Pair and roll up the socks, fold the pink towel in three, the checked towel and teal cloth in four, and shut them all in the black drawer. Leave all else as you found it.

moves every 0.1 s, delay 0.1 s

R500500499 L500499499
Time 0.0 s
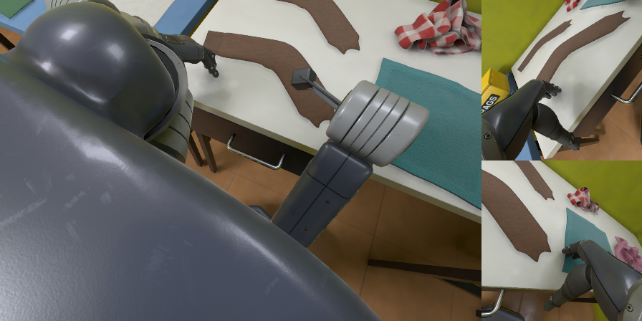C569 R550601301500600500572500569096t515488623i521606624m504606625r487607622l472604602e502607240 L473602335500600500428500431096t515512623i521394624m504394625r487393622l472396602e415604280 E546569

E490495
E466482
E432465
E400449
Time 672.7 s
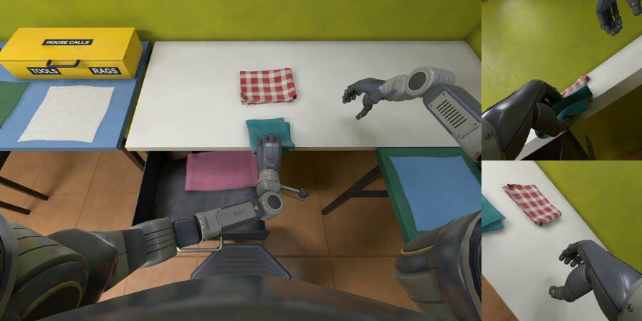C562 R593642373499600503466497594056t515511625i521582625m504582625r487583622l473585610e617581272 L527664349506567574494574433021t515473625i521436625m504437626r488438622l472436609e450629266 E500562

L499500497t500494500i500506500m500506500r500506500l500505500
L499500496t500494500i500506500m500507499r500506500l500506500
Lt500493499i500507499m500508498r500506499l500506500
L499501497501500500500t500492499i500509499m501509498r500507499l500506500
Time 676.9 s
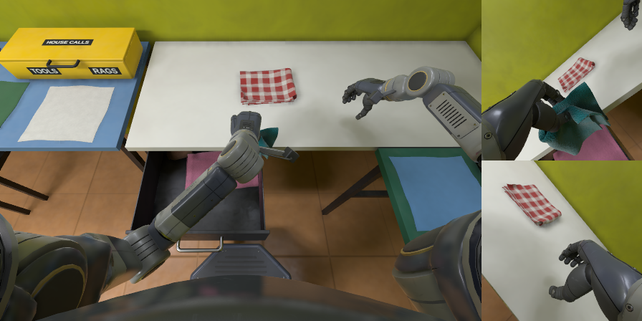C562 R593642373499600503466497594056t515511625i521582625m504582625r487583622l473585610e617581272 L508634341504595531490531406005t517464624i524444626m505444627r487453621l473451610e445631261 E500562

hold
hold
hold
hold
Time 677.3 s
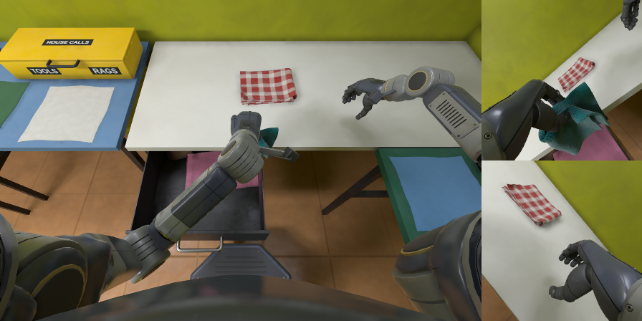C562 R593642373499600503466497594056t515511625i521582625m504582625r487583622l473585610e617581272 L508634341504595531490531406005t517464624i524444626m505444627r487453621l473451610e445631261 E500562

hold
hold
hold
hold
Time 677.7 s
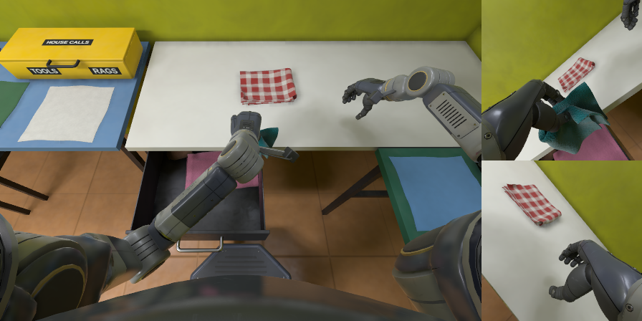C562 R593642373499600503466497594056t515511625i521582625m504582625r487583622l473585610e617581272 L508634341504595531490531406005t517464624i524444626m505444627r487453621l473451610e445631261 E500562

hold
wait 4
L493499498499500500500
L486499496498499500500
L478500494496499500500
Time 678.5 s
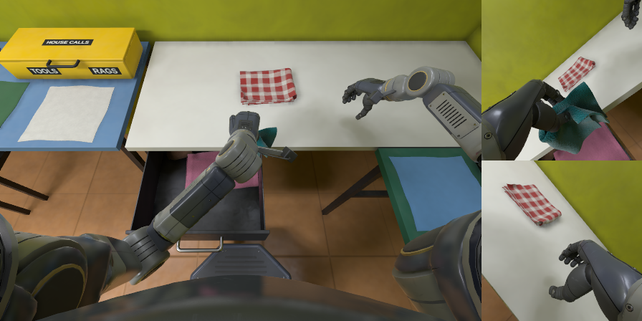C562 R593642373499600503466497594056t515511625i521582625m504582625r487583622l473585610e617581272 L505634340503595530490530405005t517464624i524444626m505444627r487453621l473451610e444631259 E500562

L472500492495499501500
L469500491495499501500
L469501490495500500500
L471501489495500500500
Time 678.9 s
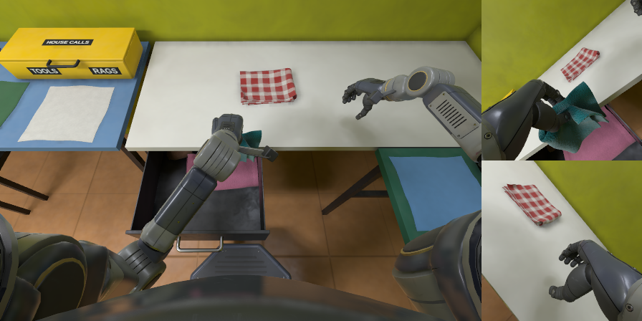C562 R593642373499600503466497594056t515511625i521582625m504582625r487583622l473585610e617581272 L494635337502597523491523403005t517464624i524444626m505444627r487453621l473451610e443632253 E500562

L471501489495499501500
L471502489495499501500
L472502489495499500500
L472502488495499501500
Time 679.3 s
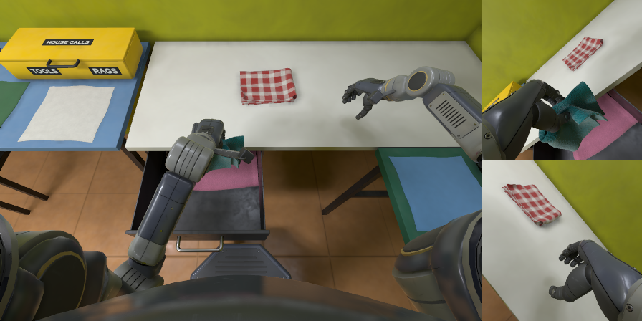C562 R593642373499600503466497594056t515511625i521582625m504582625r487583622l473585610e617581272 L482635333502599516492516402005t517464624i524444626m505444627r487453621l473451610e443632244 E500562

L472502487495499501500
L473503487495499500500
L473503487495499500500t503464482
L472503485495499501500
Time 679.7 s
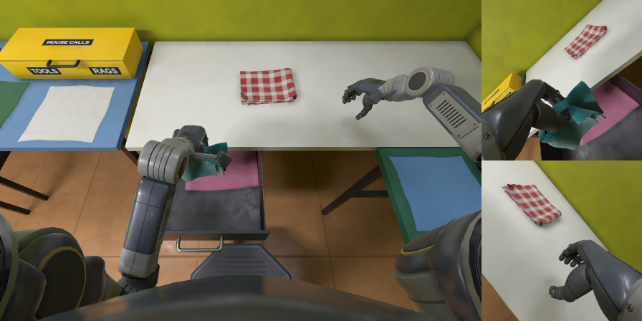C562 R593642373499600503466497594056t515511625i521582625m504582625r487583622l473585610e617581272 L468637327501600508493508401005t517464624i524444626m505444627r487453621l473451610e446632235 E500562

L470504483495499501500
L470506482495499500500
L470507481495499500500
L471507481495500500500
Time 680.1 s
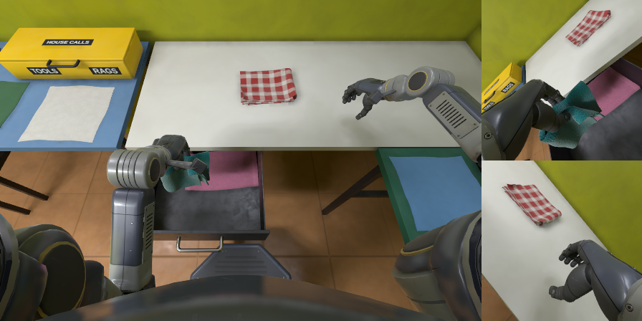C562 R593642374499600503466497594056t515511625i521582625m504582625r487583622l473585610e617581272 L456639319500600501495501400005t516464625i524444626m505444626r487453621l473451610e450630228 E500562

L472508481495500500500
L474509481495499501500
L477510482495499501500
L482511483496499500500
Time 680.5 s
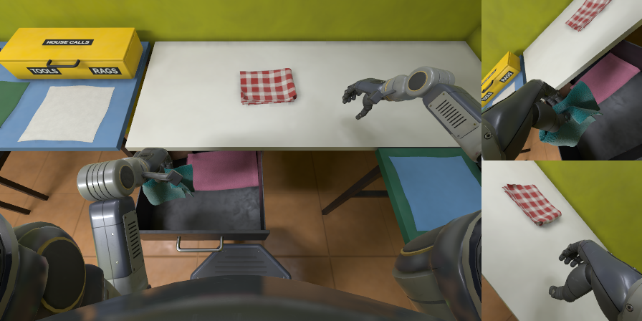C562 R593642374499600503466497594056t515511625i521582625m504582625r487583622l473585610e617581272 L446643312500600495495495400005t516464625i524444626m505444626r487453621l473451610e453629223 E500562

L486512484496499500500
L490514486495499500500m500513494
L493517488494499500500
L494521489493499501500
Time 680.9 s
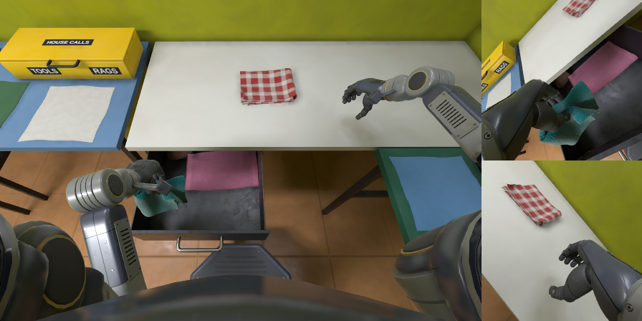C562 R593642374499600503466497594056t515511625i521582625m504582625r487583622l473585610e617581272 L440649306500599488497488401005t516464625i524444626m505445626r487453621l473451610e457627219 E500562

L495525490494499501500e507497495
L496529490494499500500
L497531491494498500500
L497530492495499500500
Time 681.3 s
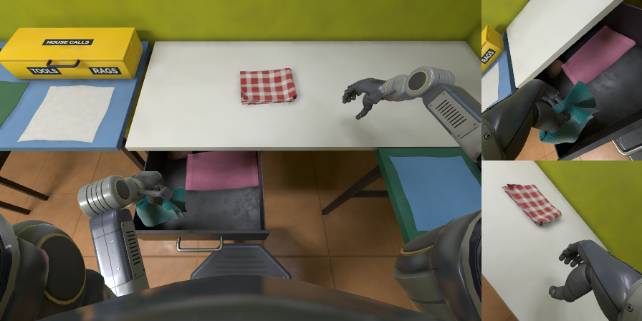C562 R593642374499600503466497594056t515511625i521582625m504582625r487583622l473585610e617581272 L439660301500598478498478402005t516465625i524445626m505445626r487453621l473451610e459625217 E500562

L498526494496499500500
L499519496497499500500
L500513497498500500500
L499507498499500500500
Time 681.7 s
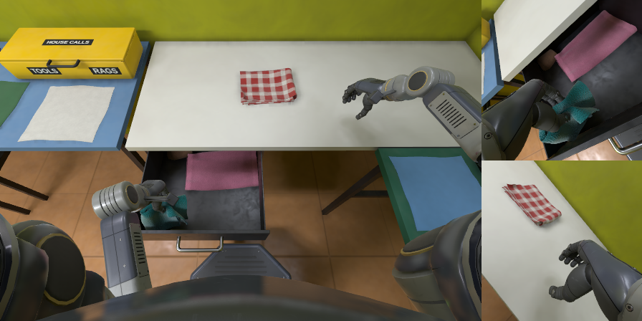C562 R593642374499600503466497594056t515511625i521582625m504582625r487583622l473585610e617581272 L438671299500596473500473404005t516465625i524445626m505445626r487453621l473451610e460624215 E500562

hold
hold
hold
hold
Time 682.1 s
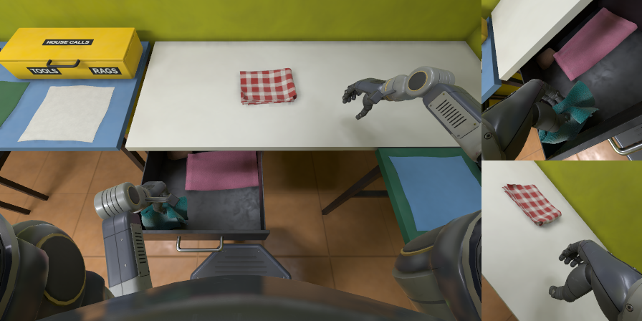C562 R593642374499600503466497594056t515511625i521582625m504582625r487583622l473585610e617581272 L438672299500596472500472404005t516465625i524445626m505445626r487454621l473451610e460624215 E500562

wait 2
L499503500498500500500
L499506500497500500500
L499510501496500500500
L498513502494500500500
